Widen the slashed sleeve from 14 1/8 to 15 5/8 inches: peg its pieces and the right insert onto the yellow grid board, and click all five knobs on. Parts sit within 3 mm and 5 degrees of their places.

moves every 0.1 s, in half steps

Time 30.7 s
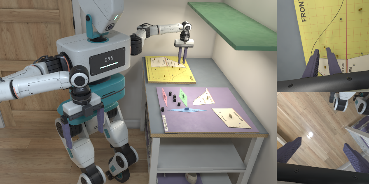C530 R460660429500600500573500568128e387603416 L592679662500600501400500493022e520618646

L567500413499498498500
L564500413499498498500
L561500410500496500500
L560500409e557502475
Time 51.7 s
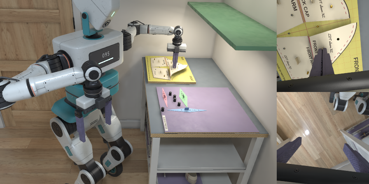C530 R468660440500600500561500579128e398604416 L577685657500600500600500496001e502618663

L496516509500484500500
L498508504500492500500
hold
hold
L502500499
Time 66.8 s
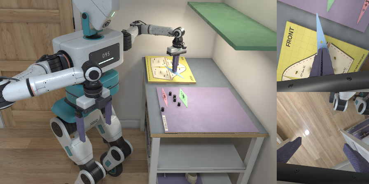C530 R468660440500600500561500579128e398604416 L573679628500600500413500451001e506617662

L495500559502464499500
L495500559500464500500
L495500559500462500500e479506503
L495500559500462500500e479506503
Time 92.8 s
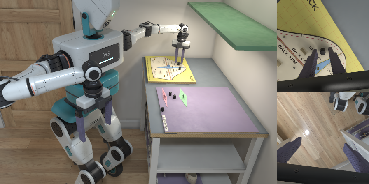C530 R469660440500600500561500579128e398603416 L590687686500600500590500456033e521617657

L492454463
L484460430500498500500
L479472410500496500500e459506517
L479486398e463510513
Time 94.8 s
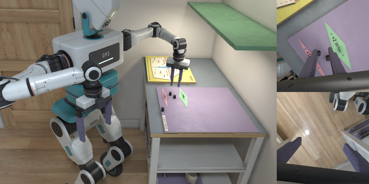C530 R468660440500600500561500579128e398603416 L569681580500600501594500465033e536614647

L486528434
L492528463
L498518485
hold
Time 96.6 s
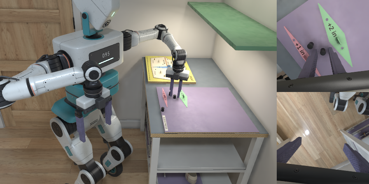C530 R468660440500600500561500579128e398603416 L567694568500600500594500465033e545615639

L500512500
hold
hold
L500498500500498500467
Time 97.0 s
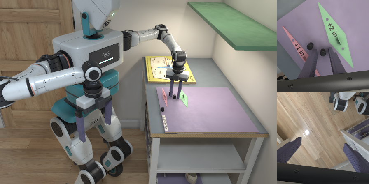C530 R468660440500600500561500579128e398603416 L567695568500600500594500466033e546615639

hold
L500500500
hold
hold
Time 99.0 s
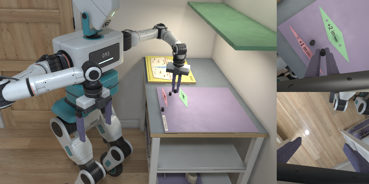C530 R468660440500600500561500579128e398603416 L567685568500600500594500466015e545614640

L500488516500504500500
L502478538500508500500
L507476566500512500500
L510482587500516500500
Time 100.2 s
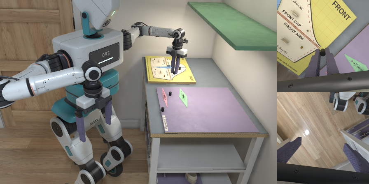C530 R468660440500600500561500579128e398603416 L572680624499600499578500438015e509619661

L509500602502516499500
L510498603502518499500
L512500602502518499500
L511502601502518499500
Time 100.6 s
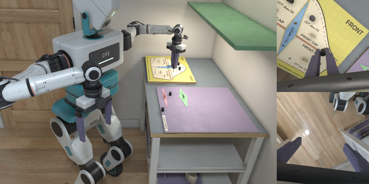C530 R468660440500600500561500579128e398603416 L574679647500600499570500428015e502619663

L509506602502516499500e494500501
L509510602502516499500e500506500
L509518597502516499500
L509524585502516499500
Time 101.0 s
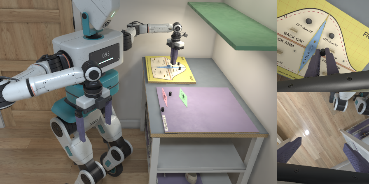C530 R468660440500600500561500579128e398604416 L576682666500600499562499421015e501619663

L508528560502512499500
L506526534502508499500
L503516512
hold
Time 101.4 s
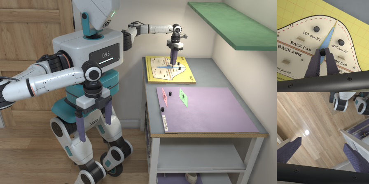C530 R468660440500600500561500579128e398604416 L577687675500600500556500417015e503619662

hold
L500500500
L500502500
L500510500
L502520499
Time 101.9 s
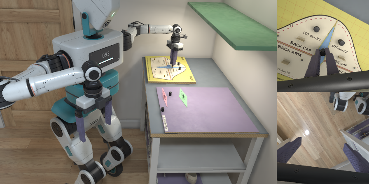C530 R468660440500600500561500579128e398604416 L577688675500600500556500417015e503619662

L502526499500502500500
L500526500
L500524500e502512499
L498526501
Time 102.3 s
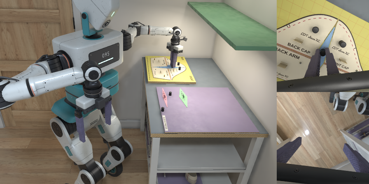C530 R468660440500600500561499579128e398603416 L577691675500600500556500417015e503620662

L498528501
L498526501
L498512501
L498498501
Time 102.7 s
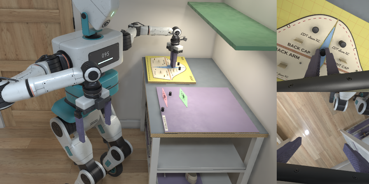C530 R468660440500600500561500579128e398604416 L577691675501600500556500417015e503620662

L498496501
L500494500
hold
hold
L500494500500500500518
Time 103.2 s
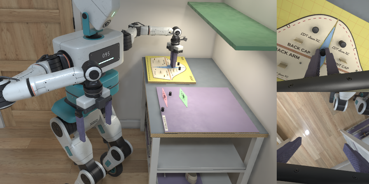C530 R469659440500600500561500579128e398604416 L577691675500600500556500417015e503620662

hold
hold
hold
hold
hold
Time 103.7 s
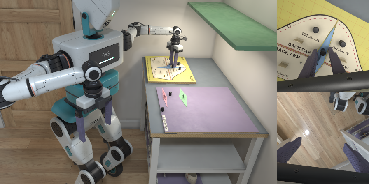C530 R469660440500600500561500579128e398603416 L577691675500600500556500417033e503620662

L497488499
L499466498
L495456480
L490458443e483498503
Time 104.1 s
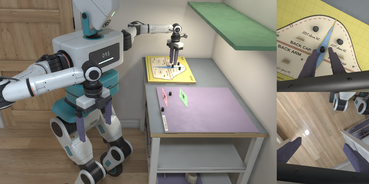C530 R468660440500600500561500579128e398603416 L577685673500600500556500417033e502618663

L485466413e483502503
L483478398e485504502
L480490393e496502500
L479498391e500502500
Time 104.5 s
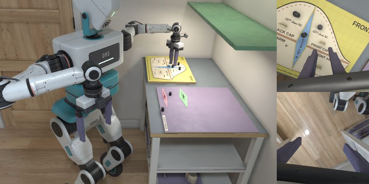C530 R468659440500600500561500579128e398603416 L573679652501600501556500417033e499619663

L480500388e511500498
L480500388e517502497
L480500388e527502495
L481502390e537500492
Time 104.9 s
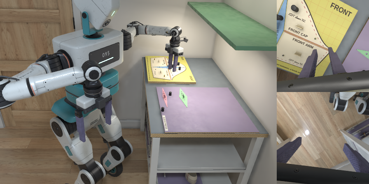C530 R468660440500600500561500579128e398603416 L569679628501600501556500417033e502619662

L481502390e547500488
L483500389e558494484
L481502390
L479504391
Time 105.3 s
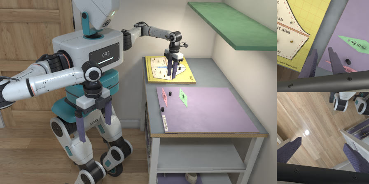C530 R468660440500600500561500579128e398603416 L565679607501600501556500417033e515618659

L481510395
L483522398
L487528415
L489530446
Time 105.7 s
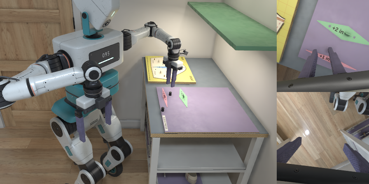C530 R468660440500600500561500579128e398603416 L562683584500600501556500417033e531615651

L494522474
L499510491
hold
hold
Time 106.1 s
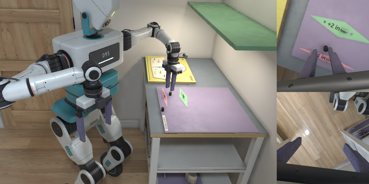C530 R468660440500600500561500579128e398603416 L561687579500600500556500417033e534615649

hold
hold
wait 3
L505514492
L510528485
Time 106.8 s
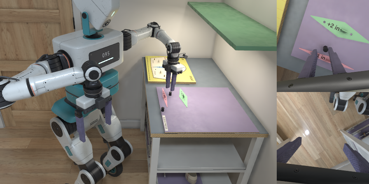C530 R468660440500600500561500579128e398603416 L561688578500600500556500417033e535615649

L507534489
L502530496
L500520500
L501510502
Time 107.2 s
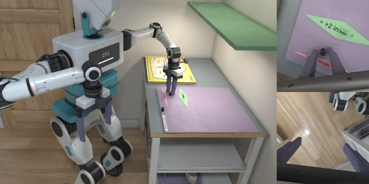C530 R468660440500600500561500579128e398603416 L562694577500600500556500417033e537615647

L500504500
hold
hold
L500500500500500500467
hold
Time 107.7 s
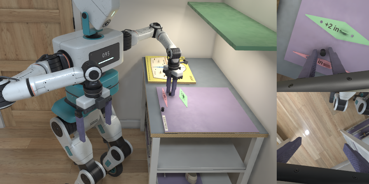C530 R468660440500600500561500579128e398603416 L562694577500600500556500417033e537615647

hold
hold
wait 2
L500496500
L500478500
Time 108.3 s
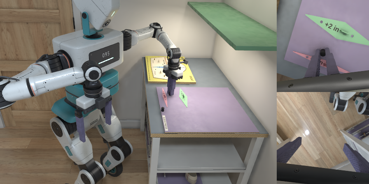C530 R468660440500600500561500579128e398603416 L562694577500600500556500417015e537615647

L500458500
L500454500
L500462500
L500478500
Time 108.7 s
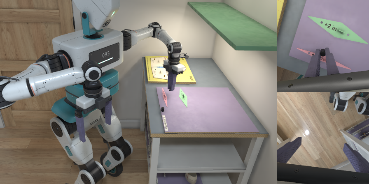C530 R468660440500600500561500579128e398603416 L562685577500600500556500417015e536614648

hold
hold
hold
hold
L499490517
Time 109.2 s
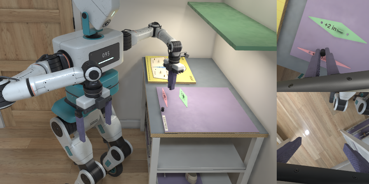C530 R468660440500600500561500579128e398603416 L562684577500600500556500417015e536614647

L496480537
L495478561e443512537
L495482582e425520542
L494490595
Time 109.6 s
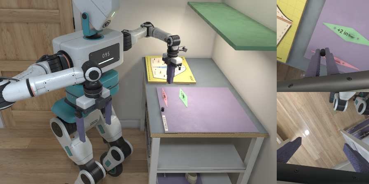C530 R468660440500600500561500579128e398604416 L561680590500600500556499417015e524617655

L493494597
L494498599
L494500599
L494506599e425510515
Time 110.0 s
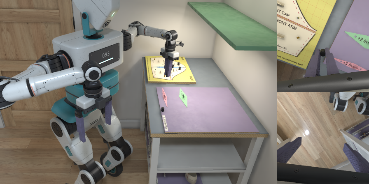C530 R468660440500600500561500579128e398604416 L559680614500600499556499417015e504619662

L495510596e429512510
L495518589e439506506
L494526580e453502503
L497528558e466508502
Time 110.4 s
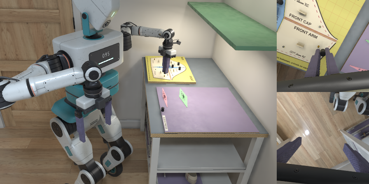C530 R468660440500600500561500579128e398604416 L558683631500600499556499417015e490620664

L498524532
L498516513
hold
hold
hold
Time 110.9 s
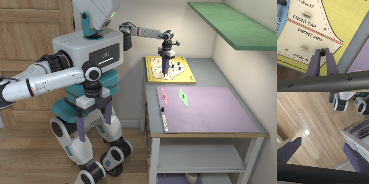C530 R468660440500600500561500579128e398604416 L558687635500600500556500417015e488621664

L502510499
L503520498
L503524498
L502524499
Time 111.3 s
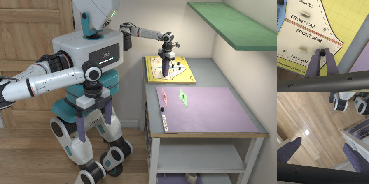C530 R468660440500600500561500579128e398604416 L558690635500600500556500417015e489621664

L500524500
L500526500
L499528498
L499524498
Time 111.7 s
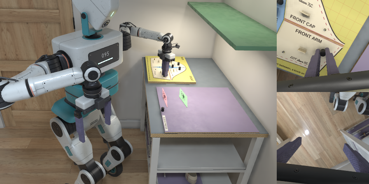C530 R468660440500600500561499579128e398603416 L558691635501600501556500417015e489621664

L499510498e502506499
L499496498e502504499
L499494498e502502499
Le502500499
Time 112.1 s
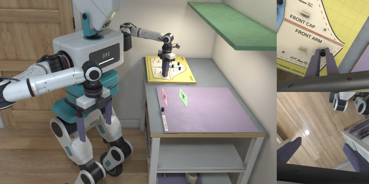C530 R469660440500600500561500579128e398604416 L558692635500600500556500417015e488621664

hold
hold
L501492497498500501518
hold
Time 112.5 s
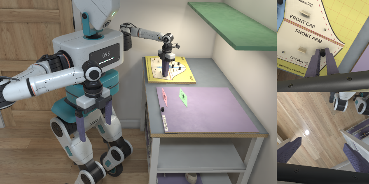C530 R469659440500600500561500579128e398604416 L558692635500600500556500417015e488621664

L499492498500500500500
L498498501
L499500503
L500480500
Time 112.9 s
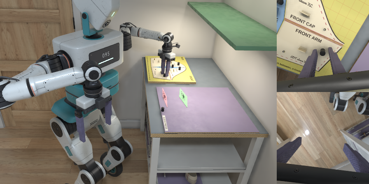C530 R468660440500600500561500579128e398604416 L558690635500600500556500417033e489621664

L499460494
L501456467e516502500
L502462436
L502472413
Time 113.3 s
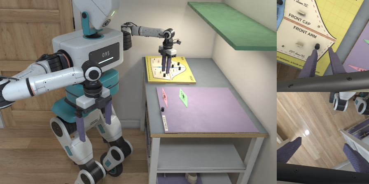C530 R468659440500600500561500579128e398603416 L558682628500600500556500417033e492620664

L499484401
L497492397e573496489
L496496395e582500481
L494498396
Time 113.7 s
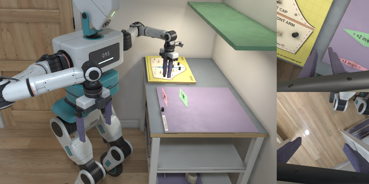C530 R468660440500600500561500579128e398603416 L558679605500600501556500417033e508619661

L491500396
L490500397
L489500395
L487500396
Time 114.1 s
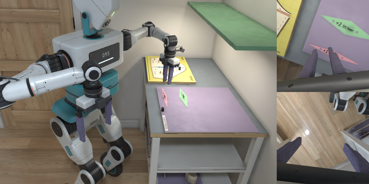C530 R468660440500600500561500579128e398603416 L556679585500600501556500417033e529615652

L485500397
L485500397
L483502398
L481504397
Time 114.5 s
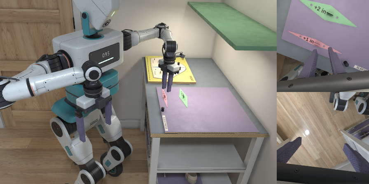C530 R468660440500600500561500579128e398603416 L553679560500600501556501417033e549612634

L479508398e563490399
L478516404e552488399
L479524415
L485528439
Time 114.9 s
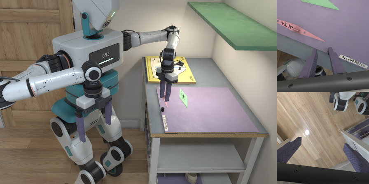C530 R468660440500600500561500579128e398604416 L548683539500600501556501417033e561611612

L491526466
L496516486
hold
hold
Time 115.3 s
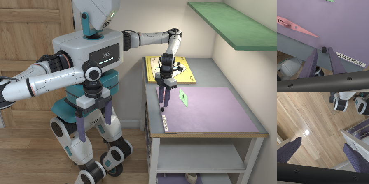C530 R469660440500600500561500579128e398604416 L547686534500600500556500417033e563612607

hold
L500514496
L498530492
L499534494
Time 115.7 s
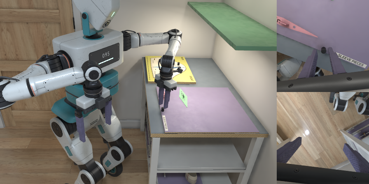C530 R468660440500600500561500579128e398604416 L546690533500600500556500417033e563613606

L501530497
L500520500
L498510501
L500504500
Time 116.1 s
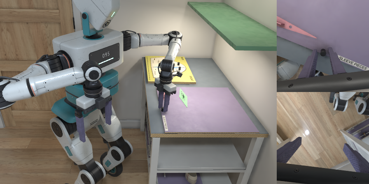C530 R468660440500600500561500579128e398604416 L546694533500600500556500417033e564615605

hold
hold
L500498500500500500467
hold
hold
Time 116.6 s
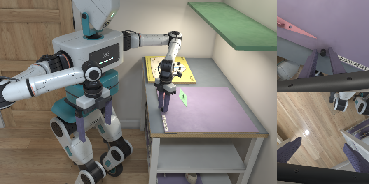C530 R468660440500600500561500579128e398604416 L546694533500600500556500417033e564616605

hold
hold
hold
L500498500
L500480500
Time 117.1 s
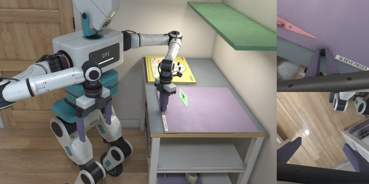C530 R468660440500600500561500579128e398604416 L546694533500600500556500417015e564615605

L500458500
L500454500
L500462500
L500478500
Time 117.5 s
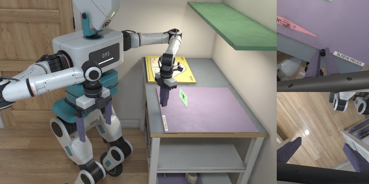C530 R468660440500600500561500579128e398604416 L546685533500600500556500417015e563612606

L500492500
hold
hold
L506490518
